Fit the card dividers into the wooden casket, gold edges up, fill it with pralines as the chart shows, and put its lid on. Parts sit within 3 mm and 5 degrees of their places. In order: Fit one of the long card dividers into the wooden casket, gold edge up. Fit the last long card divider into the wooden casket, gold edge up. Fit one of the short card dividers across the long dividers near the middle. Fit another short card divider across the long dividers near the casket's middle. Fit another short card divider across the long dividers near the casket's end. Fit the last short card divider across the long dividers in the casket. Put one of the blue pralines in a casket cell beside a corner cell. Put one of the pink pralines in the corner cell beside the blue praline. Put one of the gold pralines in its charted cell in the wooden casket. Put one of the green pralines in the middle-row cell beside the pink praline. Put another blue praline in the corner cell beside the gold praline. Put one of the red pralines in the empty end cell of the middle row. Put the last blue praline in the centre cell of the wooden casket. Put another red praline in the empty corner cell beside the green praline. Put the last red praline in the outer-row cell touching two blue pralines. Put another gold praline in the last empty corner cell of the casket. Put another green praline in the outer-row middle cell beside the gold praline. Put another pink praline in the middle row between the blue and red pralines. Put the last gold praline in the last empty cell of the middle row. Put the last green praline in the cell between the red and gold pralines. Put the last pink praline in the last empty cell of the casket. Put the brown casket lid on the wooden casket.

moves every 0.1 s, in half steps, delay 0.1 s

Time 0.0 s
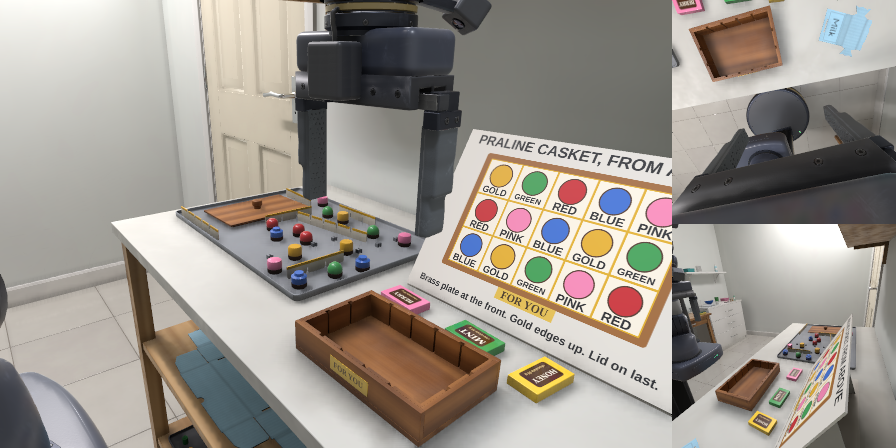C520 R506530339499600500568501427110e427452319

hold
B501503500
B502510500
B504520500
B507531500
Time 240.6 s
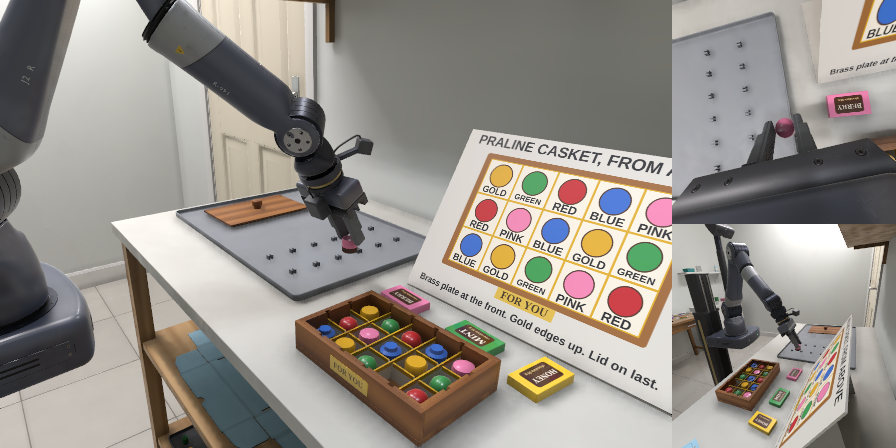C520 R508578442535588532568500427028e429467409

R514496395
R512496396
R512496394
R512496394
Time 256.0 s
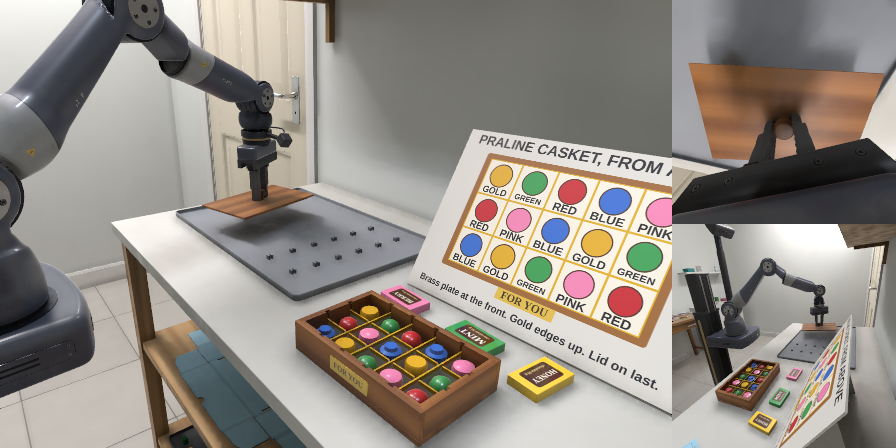C520 R456582518500600501471501404025e417483454

R525488399498468500500
R527490399500468500500
R527490399500470498500
R527488399498470498500
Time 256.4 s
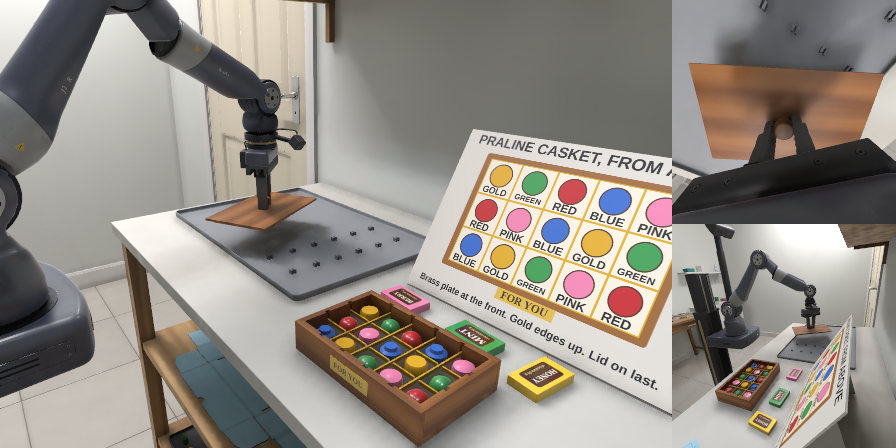C520 R462581496499600501495501400025e418474442

R525488399498468500500
R526490401500468500500
R527490399500470500500
R527488399498470500500
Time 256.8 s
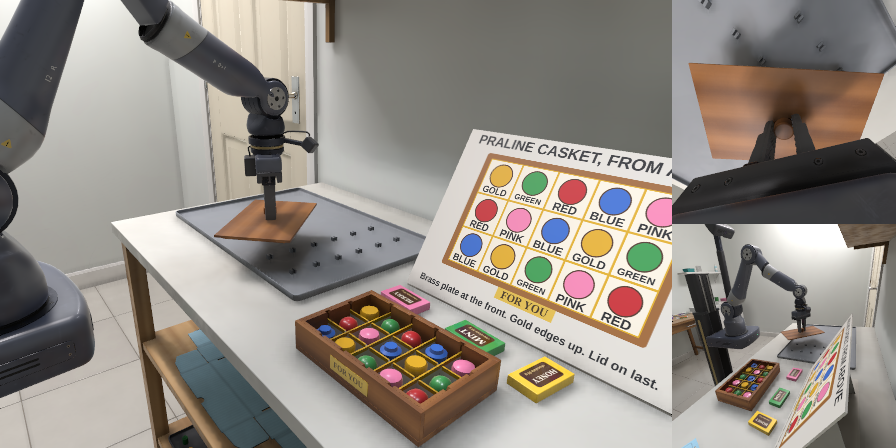C520 R468579474500600501519501402025e419467430

R527488397498468498500
R525490399498468498500
R527490399498468500500
R527490399500468500500
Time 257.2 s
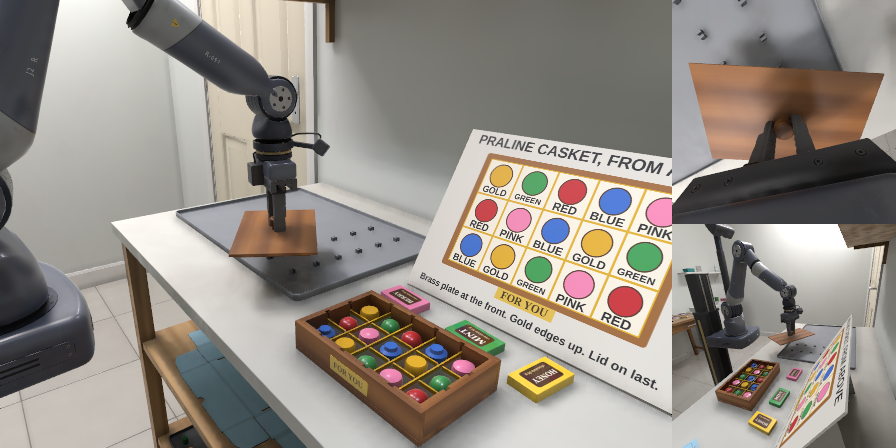C520 R474577453500600500542500409025e419464419

R526490401500470500500
R525490399498470500500
R527488399498468498500
R527488399498468498500
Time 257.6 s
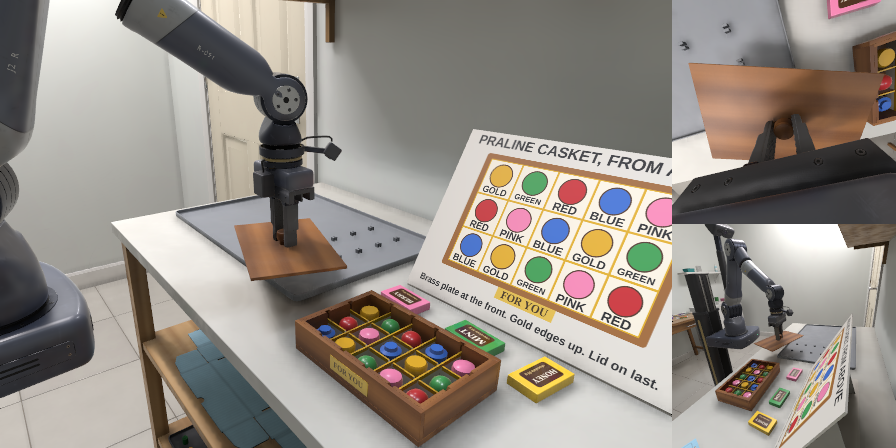C520 R480575431499600501562501421025e419462410

R526490401498468500500
R526490403500468500500
R524494412500470500500
R516510436498480500500
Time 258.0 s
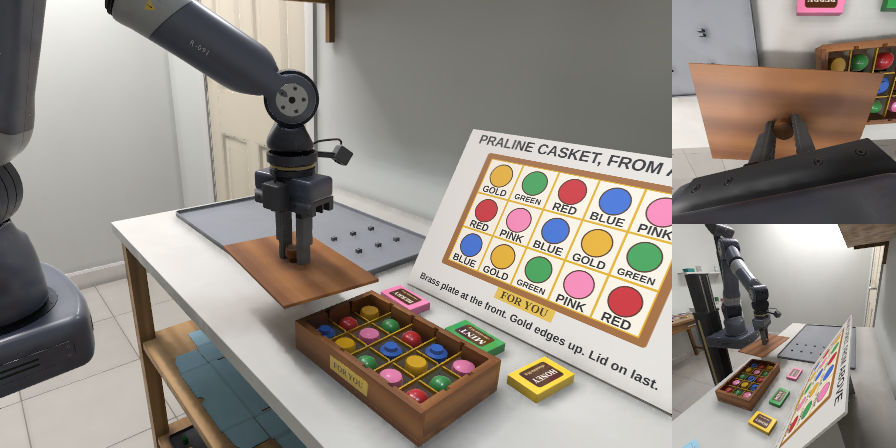C520 R486573410499600501579501439025e421462401

R510526459498490498500
R507520482
R501506496
R500498500500500500500
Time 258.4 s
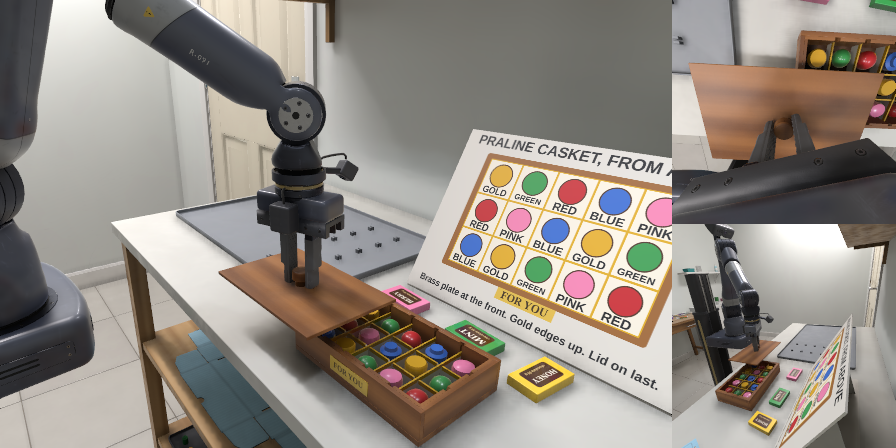C520 R489577400500600500585500447025e424463398

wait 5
R498498500
R502498498
R522498486500500498500
R547498470501500496500
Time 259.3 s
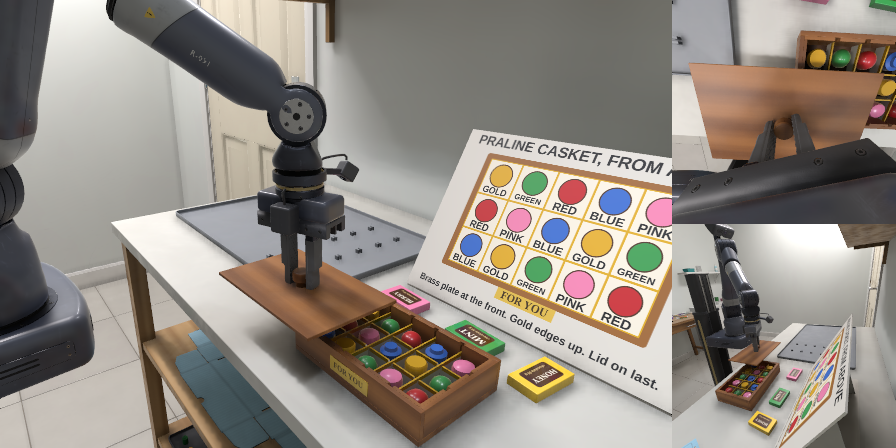C520 R489577400500600500585500447025e425463398

R562498461501500496500
R569498456501500496500
R573498455499500494500
R573500455499500494500
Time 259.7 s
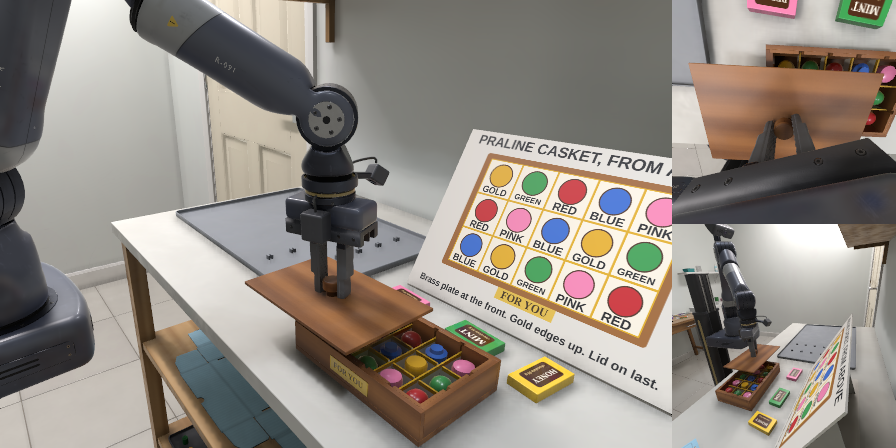C520 R501577392502600501585499447025e432468394

R567500458501498494500
R561500460501500494500
R540512474
R518526488500500498500
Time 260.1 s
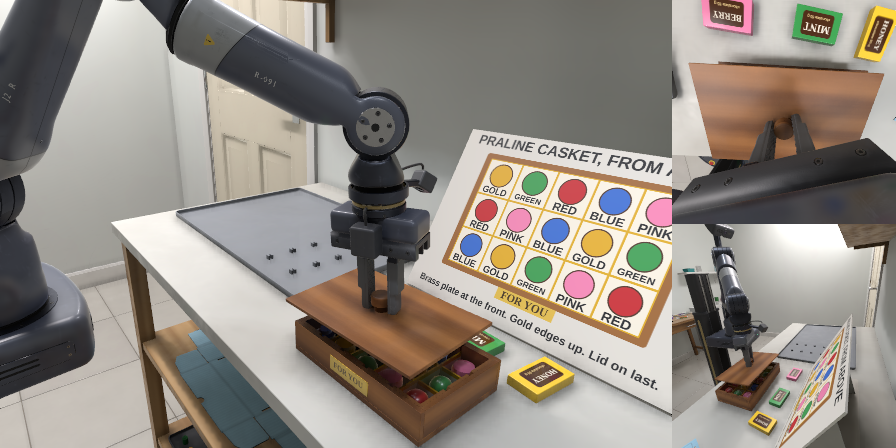C520 R517577383506600501585496448025e441475390

R506526497
R500516500500500498500
R494508501
R490502502
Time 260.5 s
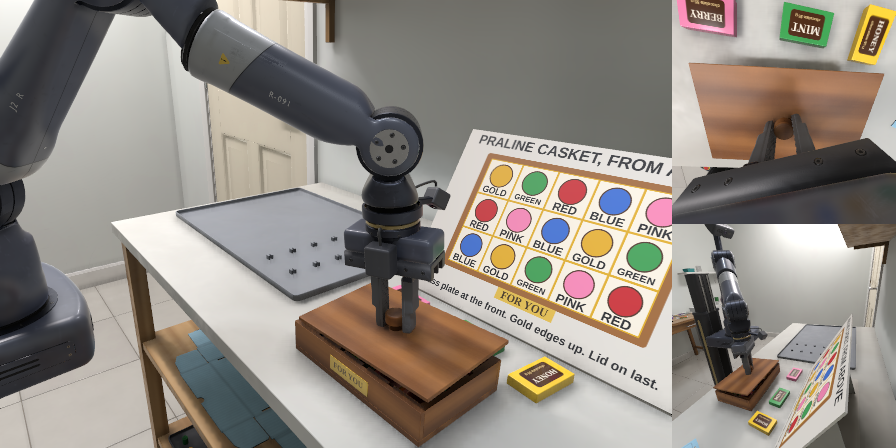C520 R519583381507600501585495448025e444479389

R490498500
R490498500
R490500502
R492502502499500504500
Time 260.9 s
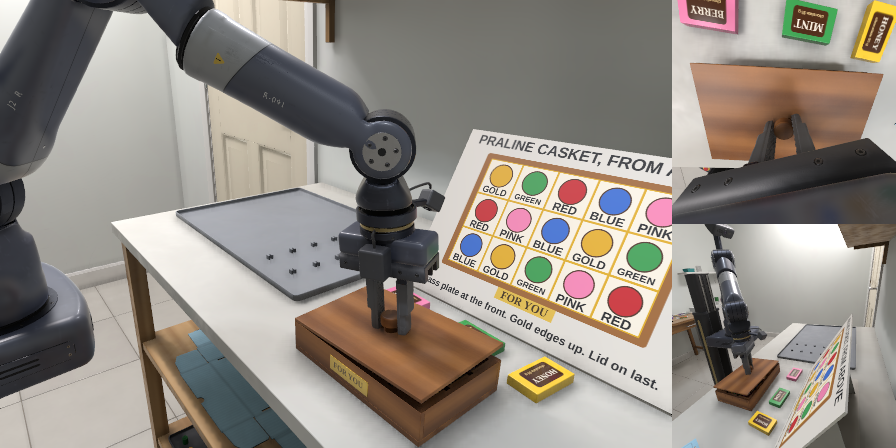C520 R518583381508600501585494447025e443478389

R492504502
R494506501499500506500
R494506499499500506500
R494506499499500506500
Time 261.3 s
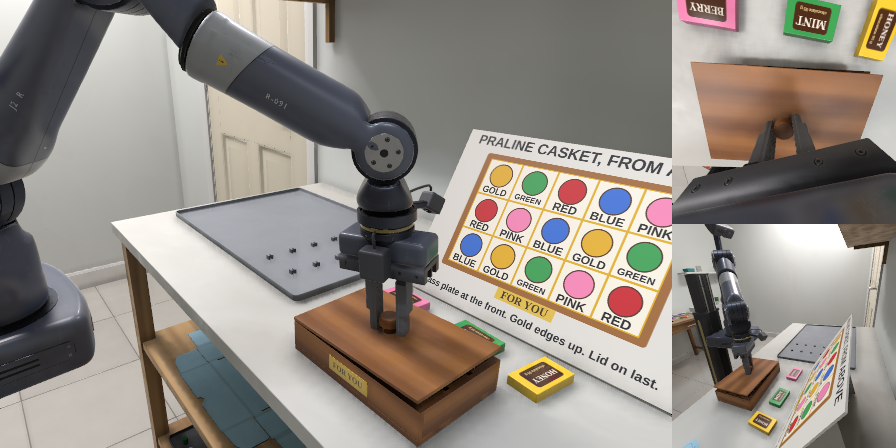C520 R518584382505600501585496447025e444479389

R494506499499500506500
R494508501
R496508501499500504500
R496510501499500506500
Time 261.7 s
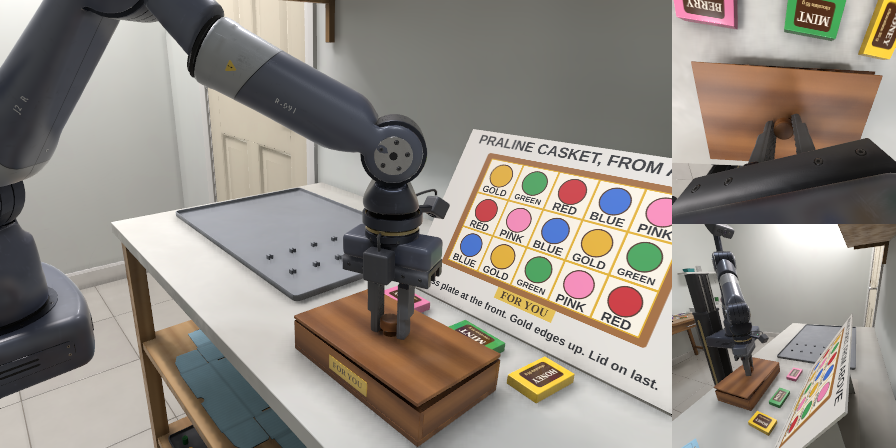C520 R518585381502600500585498447025e446480389

hold
R496510501500500502515
R496508501
hold
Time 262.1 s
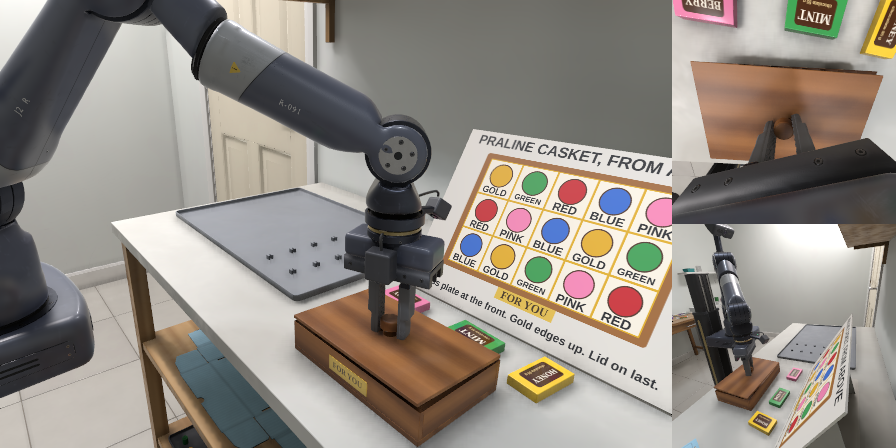C520 R518585382500600500585500448026e447481389

hold
hold
hold
R500476498
R500444498502500500507
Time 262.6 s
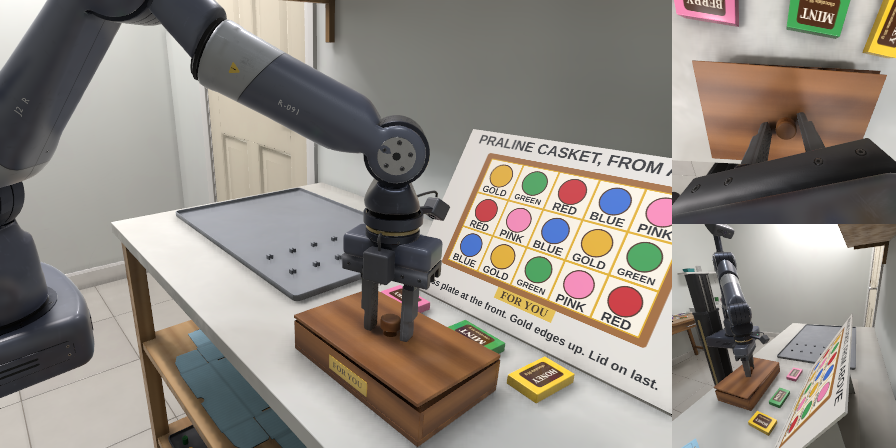C520 R517585382500600500585500448039e447481389

R500416498
R498408500500500500506
R498418500
R498436500
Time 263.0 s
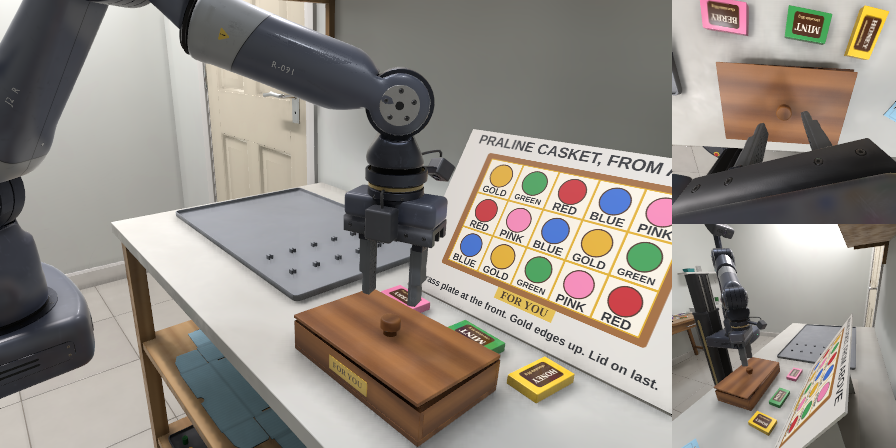C520 R518569381500600500585500448050e441475390

R498464500
hold
hold
hold
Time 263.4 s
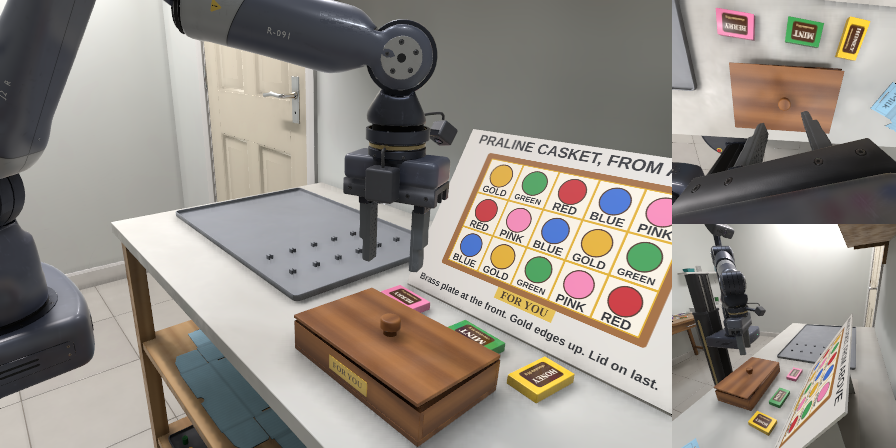C520 R517561382500600500585500448050e438473390

hold
hold
R498500500
R496500503
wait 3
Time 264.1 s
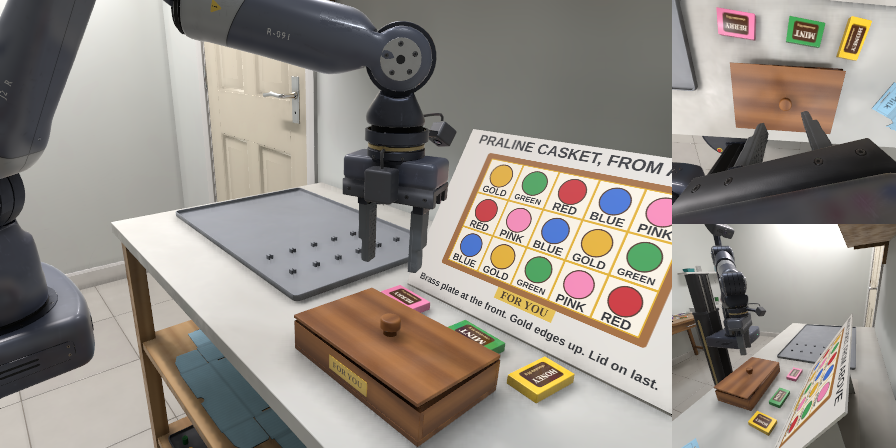C520 R517561382500600500585500448050e438473390

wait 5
R500528500500500500497
R500560500
R502572500
R502568498500500500500
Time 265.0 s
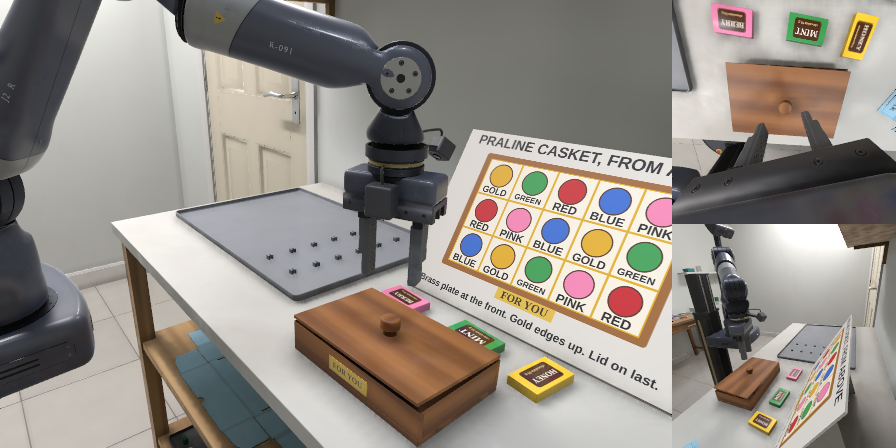C520 R517568382499600500585501448050e441475390

R500556498
R498542500500500500495
R498536500
R500532500
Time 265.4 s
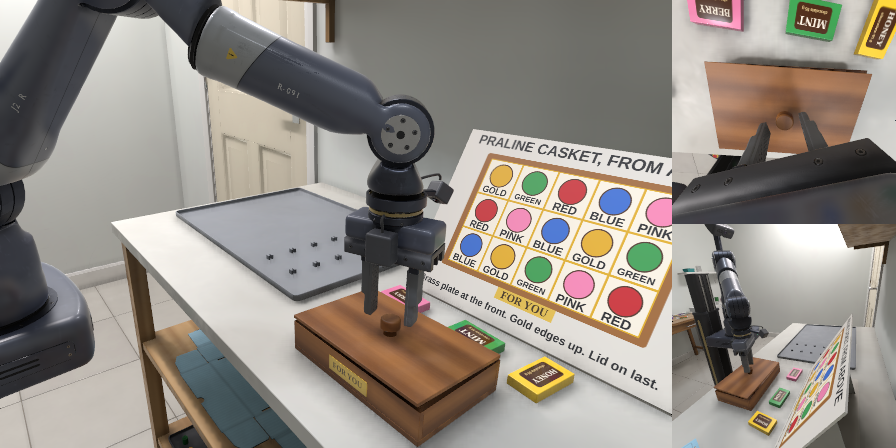C520 R518580382499600500585501448044e445479389

R500520500
hold
hold
R498498500500500500477
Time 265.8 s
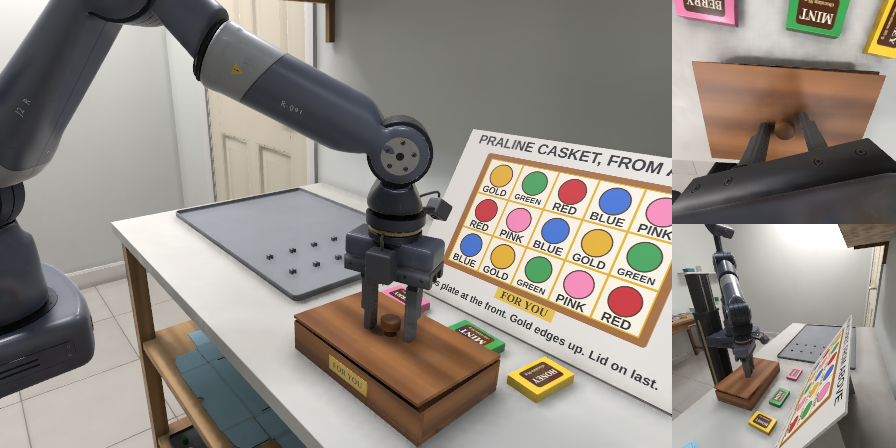C520 R518585382499600500585501448044e447481389

hold
hold
hold
hold
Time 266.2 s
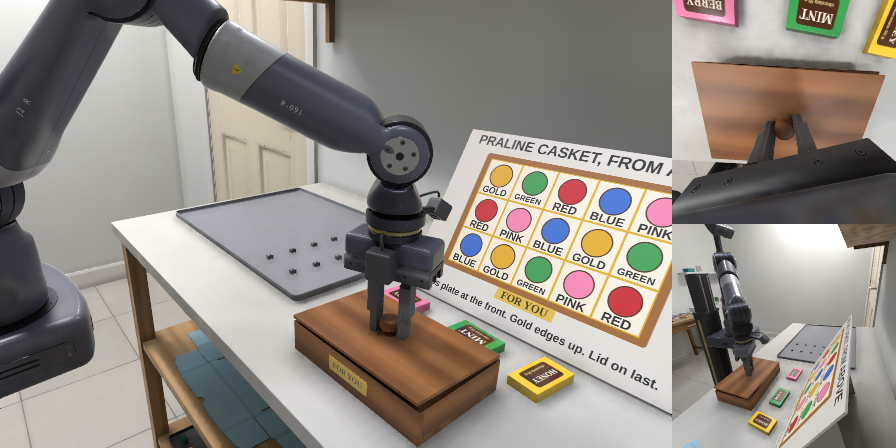C520 R518585382499600500585501448025e447481389

hold
R498498500500500500494
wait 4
R498500502
R501500504500498498500
R503500504
R503500504500498500500
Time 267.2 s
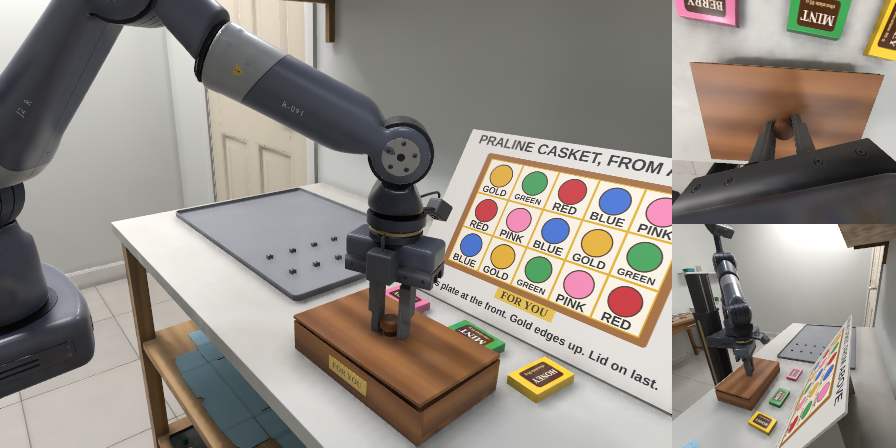C520 R518585382499600500586501448025e447481389

R500500502
R500502502
R500504502
R500504502
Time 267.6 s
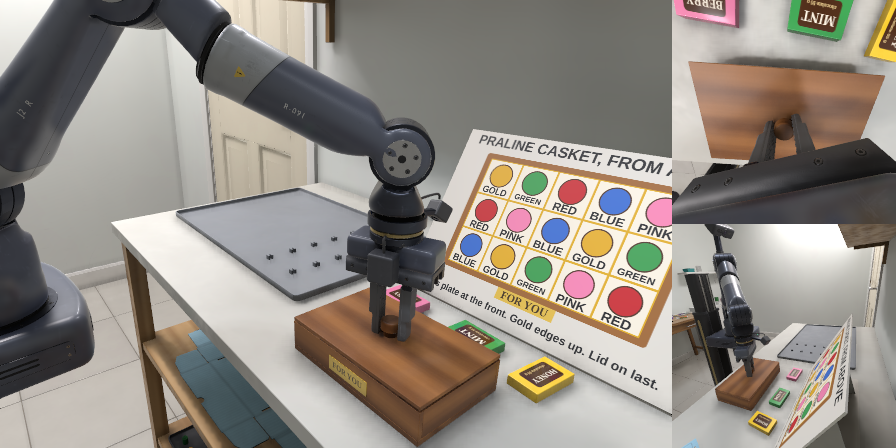C520 R518586382499600500586501449025e448482389

hold
R498500500500500498515
hold
hold
hold
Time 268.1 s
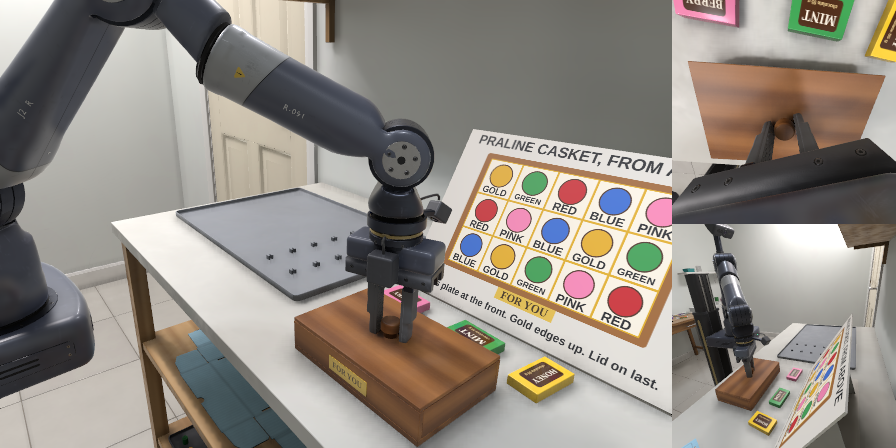C520 R518586382499600500586501449034e448482389

hold
hold
R498468500
R498436500500500500506
R500414500
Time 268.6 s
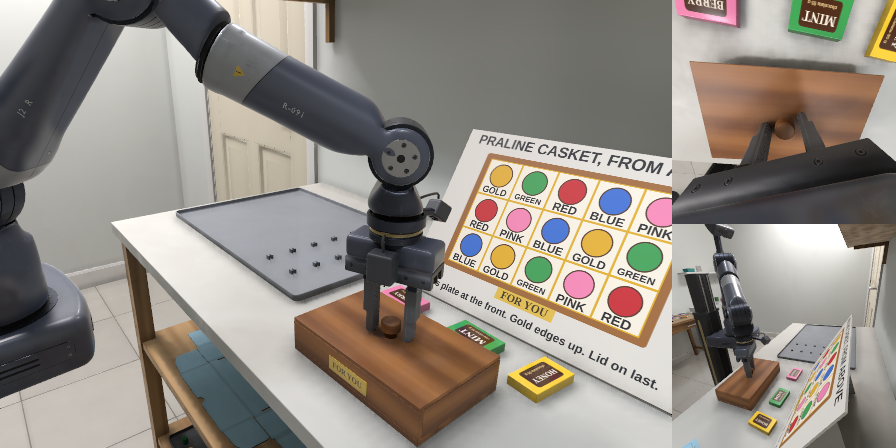C520 R518584382499600500586501449040e447481390

R498410500500500500505
R498418500
R498436500
R498464500
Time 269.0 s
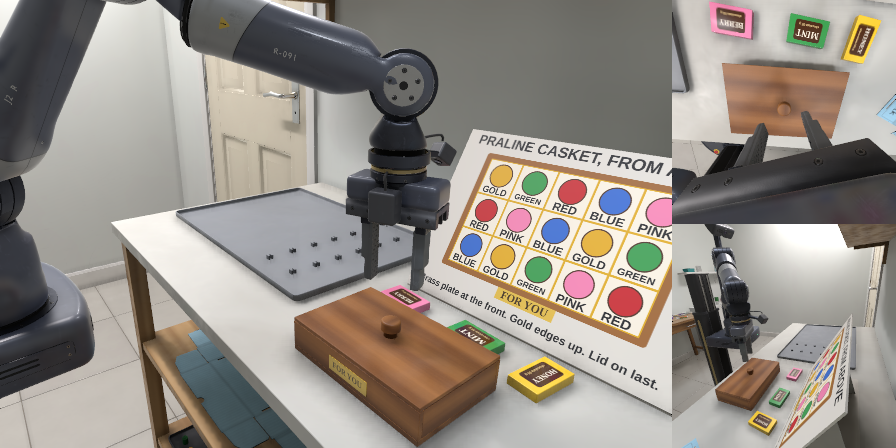C520 R518565382500600500586500449050e440475390

hold
hold
hold
hold
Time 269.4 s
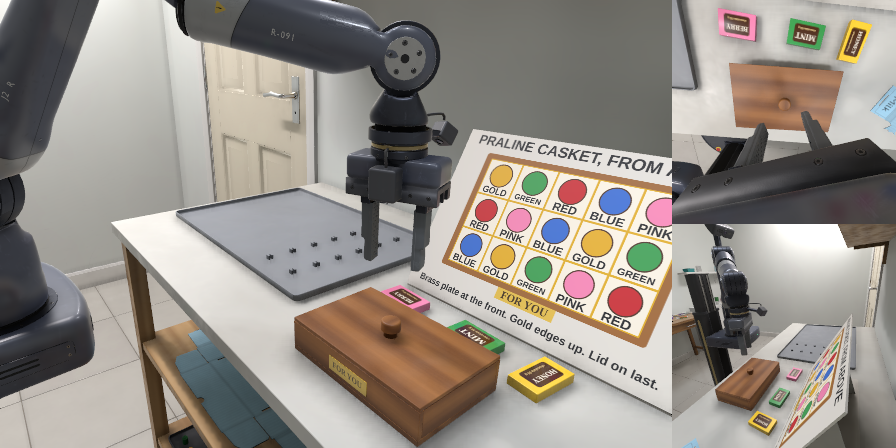C520 R518561382499600500586501449050e439474390

hold
hold
hold
hold
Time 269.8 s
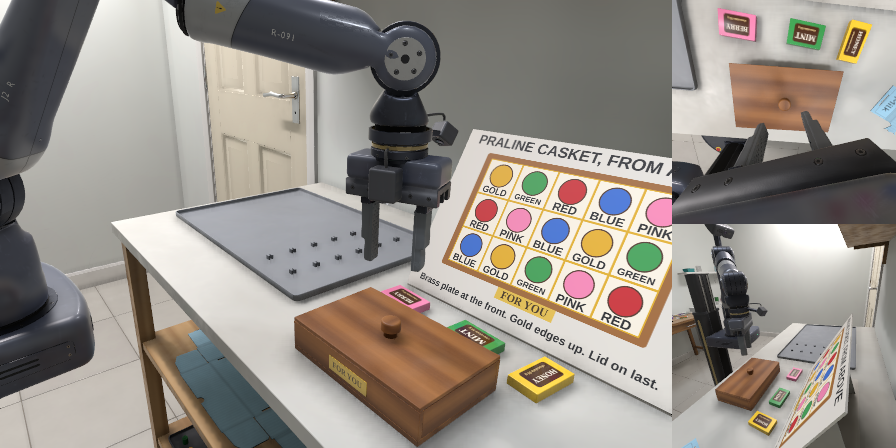C520 R518561382499600500586501449050e439474390

hold
hold
hold
hold
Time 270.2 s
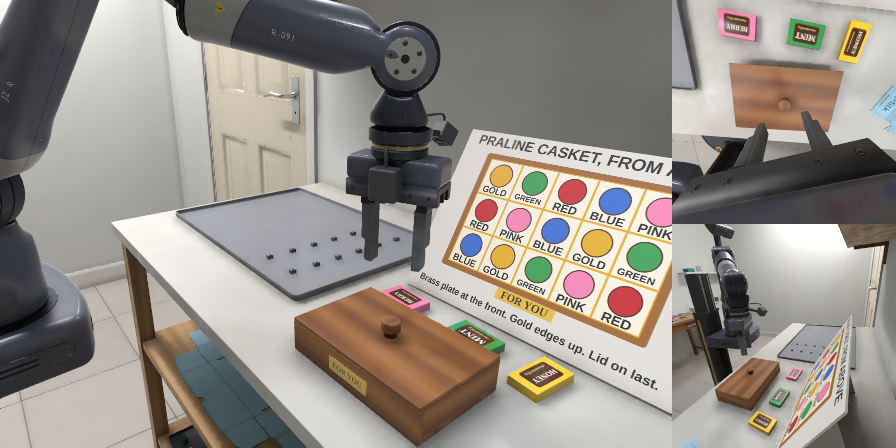C520 R518561382499600500586501449050e439474390

done
